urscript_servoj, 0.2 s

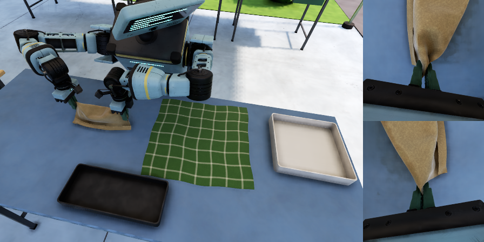R joints 144 65 -100 126 102 -92 -27, 415 -285 55, 0 1 -100, 100 -4 0, 2. L joints 138 9 -94 101 104 -86 -1, 427 -33 56, 1 -1 -100, -100 3 -1, 8. Torso joints 317. Base. Camera 982 312 750, -64 -10 -76, -19 98 3
servoj([2.5107, 1.1266, -1.7449, 2.1991, 1.7860, -1.5998, -0.4641]) # right
rq_move(250) # right
servoj([2.4152, 0.1615, -1.6334, 1.7602, 1.8232, -1.4977, -0.0141]) # left
rq_move(237) # left
set_torso([0.317])
set_base([0.000, 0.000, 0.0000])

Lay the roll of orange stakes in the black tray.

servoj([2.5523, 1.0484, -1.6915, 2.1086, 1.8613, -1.6615, -0.4656]) # right
rq_move(254) # right
servoj([2.4590, 0.1949, -1.5879, 1.7121, 1.8762, -1.5654, -0.0812]) # left
rq_move(244) # left
set_base([0.000, 0.000, 0.0001])
